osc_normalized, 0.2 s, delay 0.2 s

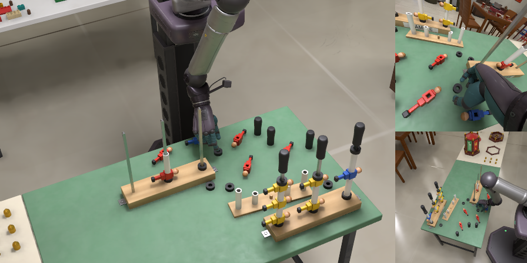R 437 -88 42, 16 27 -95, 87 -50 0, 26, tips 15 18 124, 15 76 125, 6 44 74, -10 40 66, -22 40 59. Base. Camera 1781 -709 1464, -68 28 -68, 41 91 -4

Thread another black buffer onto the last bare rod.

[0.004, -0.001, 0.003, -0.007, 0.002, 0.000, 0.45, 0.000, 0.000, 0.000, 0.000, 0.000, 0.000, 0.000, 0.000, 0.000, 0.000, 0.000, 0.000, 0.000, 0.000, 0.000, 0.000, 0.000, 0.000]
